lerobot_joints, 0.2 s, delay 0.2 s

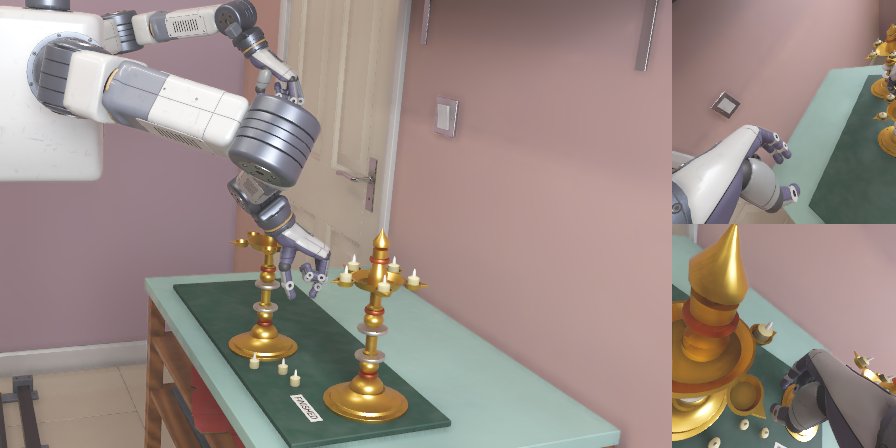R joints 80 53 -114 126 25 -68 96, 465 -189 964, 0 0 -100, 100 -3 0, 13, tips 15 27 125, 15 67 125, 6 44 74, -10 40 66, -21 39 60. L joints 103 60 -88 112 86 -66 26, 539 200 1233, 0 0 -100, -87 50 0, 36, tips 15 -21 125, 24 -72 126, 6 -73 126, -10 -40 66, -22 -39 60. Torso joints 826. Base. Camera -83 -1474 1440, 41 88 -24, 91 -40 8
{"right_j1.pos": 80.4, "right_j2.pos": 53.4, "right_j3.pos": -113.8, "right_j4.pos": 126.2, "right_j5.pos": 25.2, "right_j6.pos": -67.5, "right_j7.pos": 95.6, "right_grip.pos": 14, "right_thumb_x.pos": 15.1, "right_thumb_y.pos": 27.2, "right_thumb_z.pos": 124.7, "right_index_x.pos": 14.9, "right_index_y.pos": 67.0, "right_index_z.pos": 125.3, "right_middle_x.pos": 6.2, "right_middle_y.pos": 43.8, "right_middle_z.pos": 73.9, "right_ring_x.pos": -9.6, "right_ring_y.pos": 40.0, "right_ring_z.pos": 65.8, "right_little_x.pos": -20.9, "right_little_y.pos": 39.2, "right_little_z.pos": 59.5, "left_j1.pos": 103.5, "left_j2.pos": 59.7, "left_j3.pos": -88.4, "left_j4.pos": 112.4, "left_j5.pos": 86.1, "left_j6.pos": -65.7, "left_j7.pos": 26.0, "left_grip.pos": 38, "left_thumb_x.pos": 15.3, "left_thumb_y.pos": -21.1, "left_thumb_z.pos": 124.6, "left_index_x.pos": 23.8, "left_index_y.pos": -72.3, "left_index_z.pos": 125.8, "left_middle_x.pos": 6.1, "left_middle_y.pos": -72.5, "left_middle_z.pos": 125.6, "left_ring_x.pos": -10.0, "left_ring_y.pos": -40.2, "left_ring_z.pos": 66.1, "left_little_x.pos": -21.5, "left_little_y.pos": -39.1, "left_little_z.pos": 59.6, "t1.pos": 825.8, "forward.pos": 0.0, "left.pos": 0.0, "turn_left.pos": 0.0}

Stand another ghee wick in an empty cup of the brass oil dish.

{"right_j1.pos": 71.3, "right_j2.pos": 57.4, "right_j3.pos": -119.0, "right_j4.pos": 126.0, "right_j5.pos": 10.1, "right_j6.pos": -63.2, "right_j7.pos": 100.8, "right_grip.pos": 14, "right_thumb_x.pos": 14.9, "right_thumb_y.pos": 27.2, "right_thumb_z.pos": 124.7, "right_index_x.pos": 14.8, "right_index_y.pos": 66.9, "right_index_z.pos": 124.7, "right_middle_x.pos": 6.1, "right_middle_y.pos": 43.9, "right_middle_z.pos": 74.2, "right_ring_x.pos": -9.6, "right_ring_y.pos": 40.0, "right_ring_z.pos": 65.7, "right_little_x.pos": -20.7, "right_little_y.pos": 39.2, "right_little_z.pos": 59.7, "left_j1.pos": 103.5, "left_j2.pos": 59.6, "left_j3.pos": -88.3, "left_j4.pos": 112.3, "left_j5.pos": 86.1, "left_j6.pos": -65.8, "left_j7.pos": 26.0, "left_grip.pos": 38, "left_thumb_x.pos": 15.7, "left_thumb_y.pos": -20.9, "left_thumb_z.pos": 124.7, "left_index_x.pos": 23.8, "left_index_y.pos": -72.8, "left_index_z.pos": 125.9, "left_middle_x.pos": 6.1, "left_middle_y.pos": -72.5, "left_middle_z.pos": 125.6, "left_ring_x.pos": -9.6, "left_ring_y.pos": -40.2, "left_ring_z.pos": 66.5, "left_little_x.pos": -20.5, "left_little_y.pos": -38.7, "left_little_z.pos": 59.3, "t1.pos": 824.8, "forward.pos": 0.0, "left.pos": 0.0, "turn_left.pos": 0.0}
